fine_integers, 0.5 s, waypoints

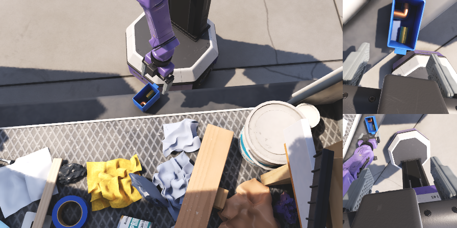R 421 51 639, 0 0 -100, 0 -100 0, 94. L 383 241 110, 25 -1 -97, -7 -100 0, 94. Camera 702 577 1130, -24 -20 -95, -64 76 1
42089,5096,63901,31412,10,0,9400,38339,24098,11005,31094,-1021,3917,9400

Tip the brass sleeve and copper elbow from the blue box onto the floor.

42094,5096,63926,31414,3,10,9400,39806,23675,6244,28549,-758,12491,9400
